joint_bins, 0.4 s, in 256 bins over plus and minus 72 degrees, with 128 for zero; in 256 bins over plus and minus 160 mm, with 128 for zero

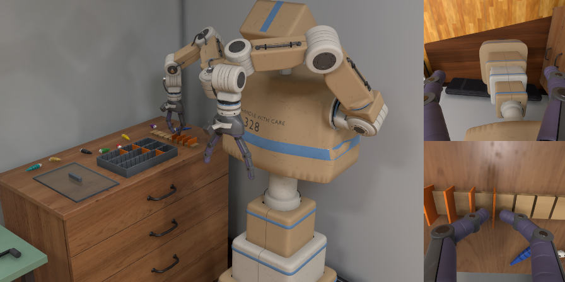R joints 66 143 -112 92 -51 19 130, -141 -652 50, 0 0 -100, 2 -100 0, 13, tips 0 -15 146, 0 15 146. L joints 143 -6 -126 77 -63 58 -100, 401 81 294, 0 0 -100, 0 -100 0, 126, tips 0 75 146, 0 -74 147. Torso joints 461. Base. Camera 1336 832 856, -70 -60 -38, -65 76 0

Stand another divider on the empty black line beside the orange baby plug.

130 127 126 127 129 127 129 27 128 128 128 128 128 128 128 128 128 128 128 128 128 255 128 128 128 128 128 128 128 128 128 128
